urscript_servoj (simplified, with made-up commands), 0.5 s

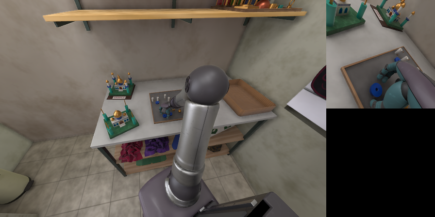R joints 40 24 10 113 55 25 -91, 492 -158 853, 0 0 -100, 98 21 0, 48, tips 15 15 124, 24 78 125, 6 78 125, -10 40 66, -21 39 59. Torso joints 578. Base. Camera 13 114 1466, 62 -33 -71, -47 -88 0
servoj([0.6970, 0.4109, 0.1780, 1.9790, 0.9629, 0.4450, -1.5863])
rq_move(128)
set_thumb([0.015, 0.015, 0.124])
set_index([0.024, 0.078, 0.125])
set_middle([0.006, 0.078, 0.125])
set_ring([-0.010, 0.040, 0.066])
set_little([-0.021, 0.039, 0.059])
set_torso([0.578])
set_base([0.000, 0.000, 0.0000])

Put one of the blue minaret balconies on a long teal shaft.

servoj([0.7083, 0.4282, 0.1931, 1.9837, 0.9863, 0.4266, -1.6179])
rq_move(160)
set_thumb([0.015, 0.024, 0.123])
set_index([0.024, 0.072, 0.125])
set_middle([0.006, 0.072, 0.124])
set_ring([-0.010, 0.040, 0.065])
set_little([-0.021, 0.039, 0.058])
